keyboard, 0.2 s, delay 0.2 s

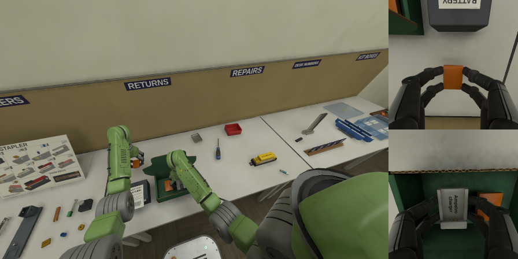R -81 777 328, 0 100 0, -96 0 -28, 50, tips 19 -33 146, 18 33 146, -18 33 146, -18 -33 146. L -351 697 409, 0 100 0, -96 0 -28, 31, tips 18 23 145, 18 -24 145, -18 -25 146, -18 23 145. Base. Camera 810, 0 71 71, 100 0 0

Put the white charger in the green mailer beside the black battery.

R> f1 thumb 0 -8 1 index 0 11 2 middle 0 11 2 ring 0 -11 2 L> x15
